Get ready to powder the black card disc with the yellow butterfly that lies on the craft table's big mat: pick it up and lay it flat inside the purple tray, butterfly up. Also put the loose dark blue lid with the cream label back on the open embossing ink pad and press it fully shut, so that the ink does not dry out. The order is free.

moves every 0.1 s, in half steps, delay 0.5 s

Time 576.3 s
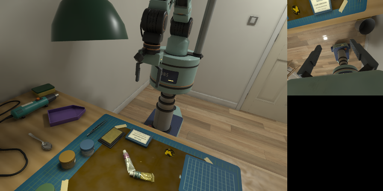C531 R511574395500600500409500542080e537453463

hold
R500504494500506500500
R499512483500516500500
R500522473500528500500
R500532467500538500500
R499536466500542500500
R497538468500546500500
R497538468500546500500
R499538466499546501500
R500540467499546501500
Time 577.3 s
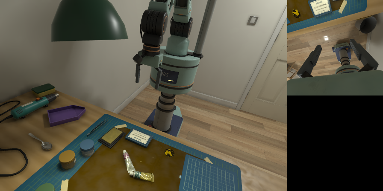C531 R511577392500600500414500551080e538456459

R499540466499546501500
R497540468500546500500
R499540466500546500500
R499538466500546500500
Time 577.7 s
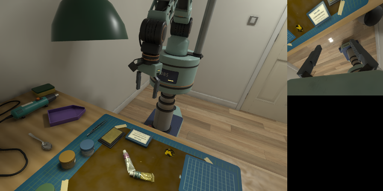C531 R510583387500600500431500572080e539463452

R500538467500546500500
R499538469500546500500
R499540469500546500500
R499540466499546501500
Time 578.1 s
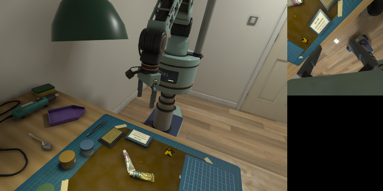C531 R510590381500600500453500588080e541470445

R499540466499546501500
R497538468499546501500
R500538467499546499500
R497536468500546500500
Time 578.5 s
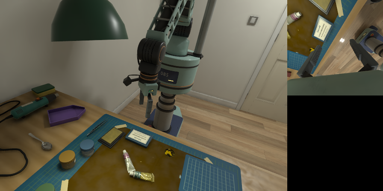C531 R510597375500600501479499598080e543478440

R500536467500546500500
R499530472499544501500
R501522479499538501500
R498512487499528501500
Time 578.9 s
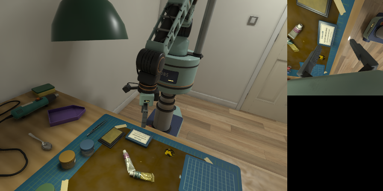C531 R510604370500600500506500600080e545486435

R498504493500516500500
R500502497
R500500500
hold
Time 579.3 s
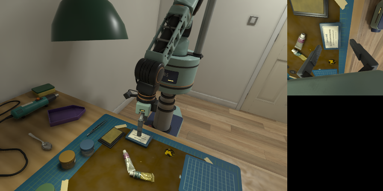C531 R510610364500600500532500595080e546494431

hold
hold
R500500500500500500496
R494506500
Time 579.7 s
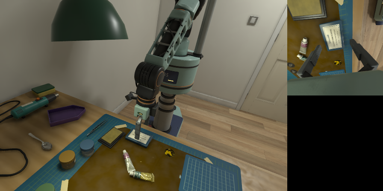C531 R509611363500600500542500591080e546496430

R490516499500502500500
R487528499
R490536499
R494536500
R499534501
R500526500
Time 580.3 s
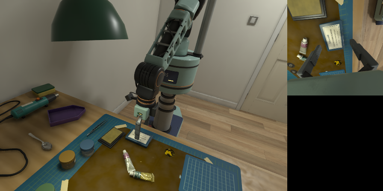C531 R509612363500600500542500591080e546497430

R501520501
R500514500
hold
R500504500
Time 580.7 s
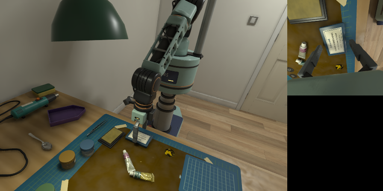C531 R507618363500600501542500591076e545502429

hold
hold
hold
R501498501500500500481
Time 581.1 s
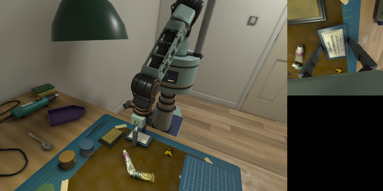C531 R508621363500600500542500591076e544504428

hold
hold
hold
hold
hold
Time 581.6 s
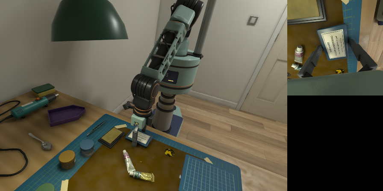C531 R508622363500600500542500591076e544504428

hold
hold
R500492500
R500484500
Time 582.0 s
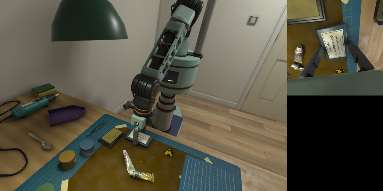C531 R508621363500600500542500591065e544504428

R496470499500494500500
R494462497500488500500
R490464496500476500500
R488472492500466500500
R487484491500458500500
R484492491500456500500
R484498491500456500500
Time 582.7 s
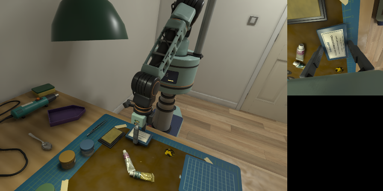C531 R507618362500600500540500592065e544502429

R484498491499456499500
R484498491499454499500
R484498491500454500500
R484500491500454500500
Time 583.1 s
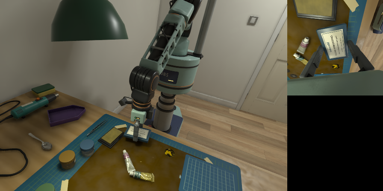C531 R505614361500600500519500598065e542501430

R485500489500456500500
R484500491500456500500
R484498491500456500500
R487498491500456500500
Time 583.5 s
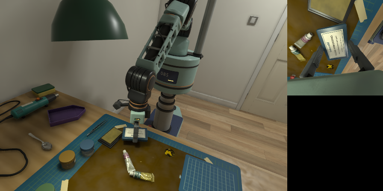C531 R502614359500600500492500600065e537502430

R484498491500456500500
R484500491500456500500
R484500491500456500500
R484500491500456500500
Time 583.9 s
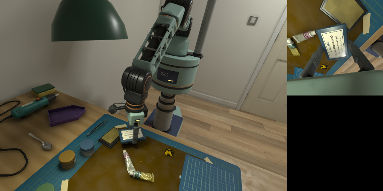C531 R500614357500600500466500594065e534505431

R486498492500456500500
R485498489499456501500
R487498491499456499500
R486502492500460500500
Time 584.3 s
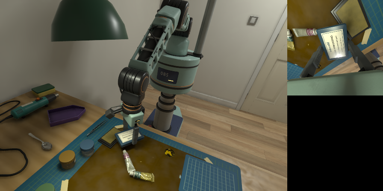C531 R497614356500600500443500582065e531508431

R488506495500466500500
R494506495500478500500
R497502497500488500500
hold
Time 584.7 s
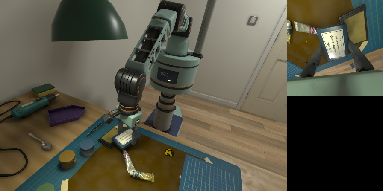C531 R495614354500600500424500564065e528511431

R500500500500498500500
R500500500
hold
hold
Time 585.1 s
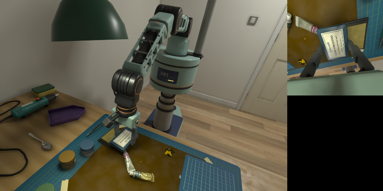C531 R493615353500600500414500552065e527514431

R492498509499500501500
R481498518499500504500
R464500530499500507500
R456500536
R454502539500500506500
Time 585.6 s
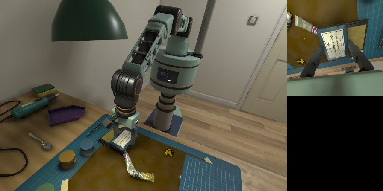C531 R493615353500600500414500551065e527515431

R458502534500500506500
R469502525499500507500
R479504516499500507500
R489508509
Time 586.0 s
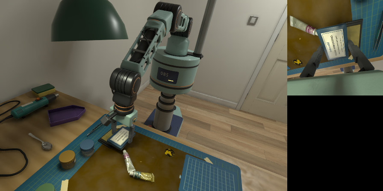C531 R488615357497600500414498551065e525511433

R497510506500500503500
R497512503
R493512502
R492508500
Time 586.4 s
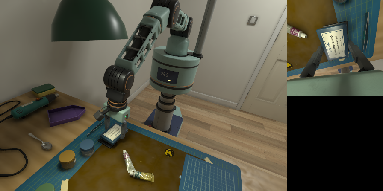C531 R482616361494600499414495551065e523508434

R486504501
R487502499
R491500495500500497500
R498504496501500490500
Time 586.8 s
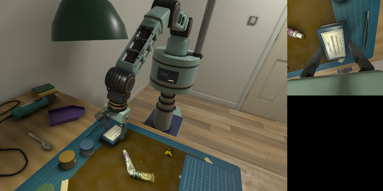C531 R482618362492600499414494551065e524509434

R500506497501500484500
R500512497
R499514499
R500516500
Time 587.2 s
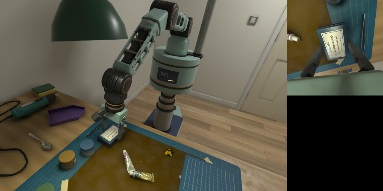C531 R479619362493600499414494551065e522511434

R501520501
hold
hold
R501510501
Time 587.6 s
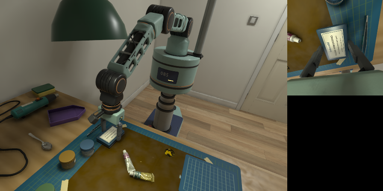C531 R479620361500600500414500551065e519516435

R501504501
R501502501
hold
hold
R501502501500500500510
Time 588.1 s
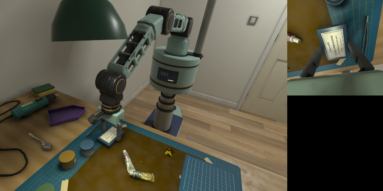C531 R479620361499600500414500551065e519516435

hold
hold
hold
hold
hold
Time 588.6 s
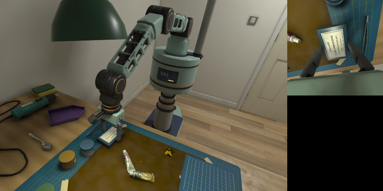C531 R479620361500600500414500551065e519516435

hold
hold
hold
hold
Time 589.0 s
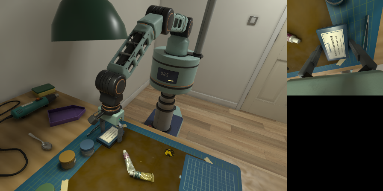C531 R479620362500600500414500551075e519516435

hold
R500498503
hold
hold
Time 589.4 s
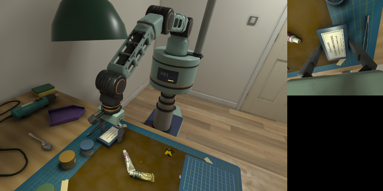C531 R479620361500600500414500551075e519516435

R500498503
hold
hold
R504494498
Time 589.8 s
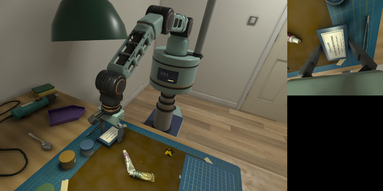C531 R479620361500600500414500551075e519515435

R506488497
R508476497
R511470497
R521466495
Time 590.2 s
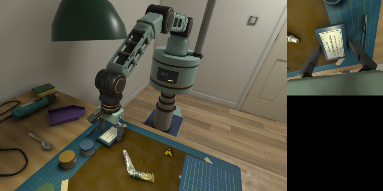C531 R478620362500600500414500551075e518515435

R538468491
R566474487
R588480481
R607490476
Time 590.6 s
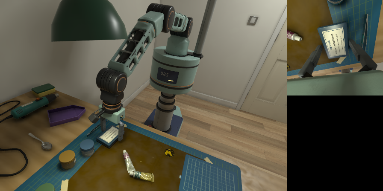C531 R480617362500600500414500551075e519513435

R618494472
R623498472
R626498472
R626498472
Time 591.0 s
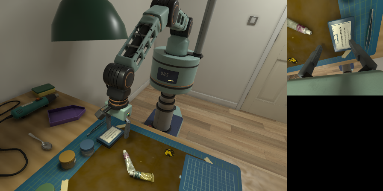C531 R489613360500600500414500551075e525506434

R623502472
R614504474
R597510477
R574514484
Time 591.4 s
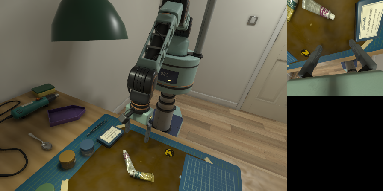C531 R510612355499600500414500551075e536502431

R555516488
R534514493
R521510495
R510506498
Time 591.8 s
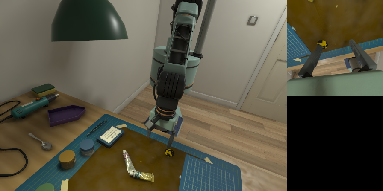C531 R529613350499600500414500551075e547502428

hold
R503500500
hold
hold
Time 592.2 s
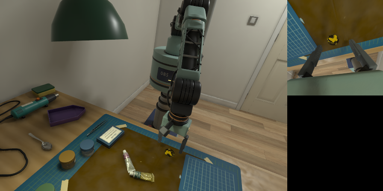C531 R537616349499600500414500551075e551504427

hold
hold
R500500500
hold
hold
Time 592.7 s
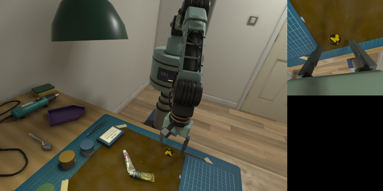C531 R538616348500600500414500551075e551505427

R500498500
hold
hold
R497506497500500500470
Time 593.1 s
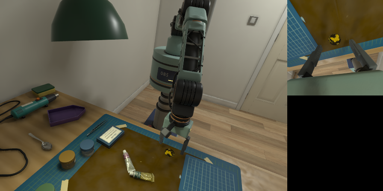C531 R538616348500600500414500551075e551505427

R496514496
R496526496
R497532497
R500532500
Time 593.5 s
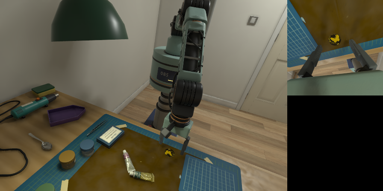C531 R537616348500600500414500551075e551505427

R501530501
R503522503
R503514503
R499512501
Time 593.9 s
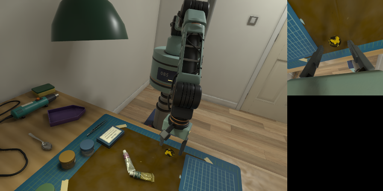C531 R537619347500600500414500551045e551509426

R494510500
hold
hold
R496510502
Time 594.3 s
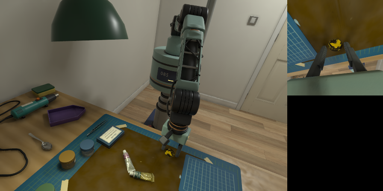C531 R538624347500600500414500551045e551512425

R500510500
hold
R501508501500500500490
hold
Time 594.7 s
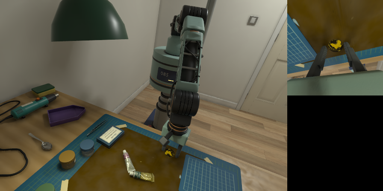C531 R537624347500600500414500551045e551512425

R500508500
hold
hold
R501504501500500500492
hold
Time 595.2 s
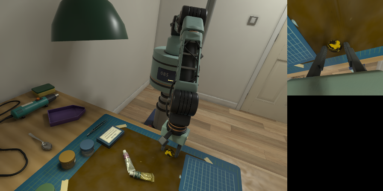C531 R537624347500600500414500551044e550513425

hold
R500504500500498500504
hold
hold
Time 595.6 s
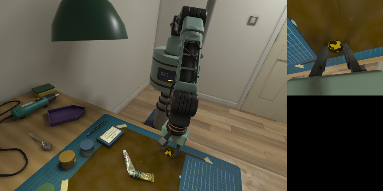C531 R537625347500600500414500551037e551513425

R500504500500500500500
hold
hold
hold
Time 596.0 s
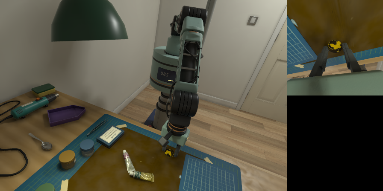C531 R537625347500600500414500551037e550513425

hold
R499498501
R499490501
R497474503499500501500
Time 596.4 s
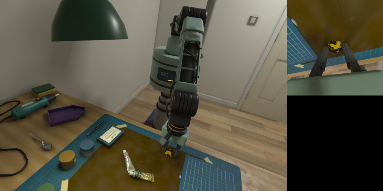C531 R537625347500600500414500551037e551513425

R492458503
R478452509
R458454516
R433464526500500500500
R412472536
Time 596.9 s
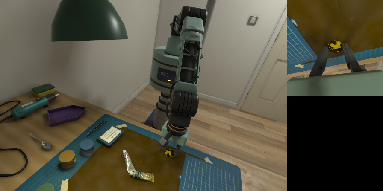C531 R537624347500600500414500551037e550512425

R392484547499500501500
R382492549
R375498548499500501500
R373498546
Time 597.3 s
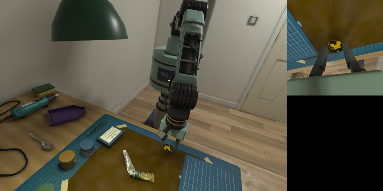C531 R532617348499600499414500551037e547504427

R370498549499500501500
R369498551
R366500551499500501500
R365500552497500500500
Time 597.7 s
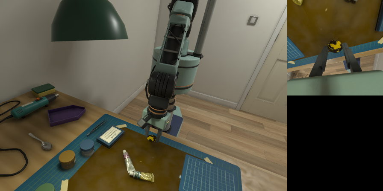C531 R514614356499600499414500551037e537500431

R366498551
R366498551
R368498552499502501500
R368500552
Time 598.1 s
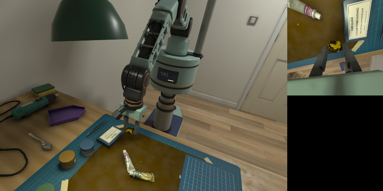C531 R492614364498600498414500551037e524500436

R369500551497500503500
R371498552
R375500551
R379498549499500501500
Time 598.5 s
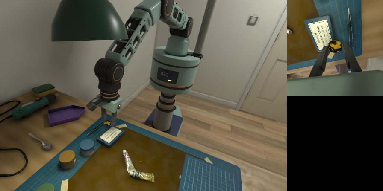C531 R469614373499600497414500551037e511503442

R391500541
R408500535499500501500
R430504526
R449508521499500501500
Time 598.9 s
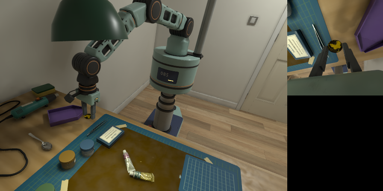C531 R447614381498600496414500551037e500510449

R467510513
R479508508497500503500
R490504505
R496502502
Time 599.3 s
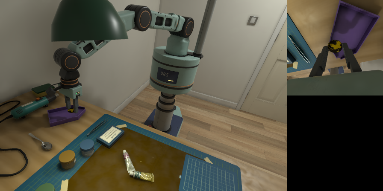C531 R429614388497600495414500551037e492521454

hold
hold
hold
R500508503501500499500
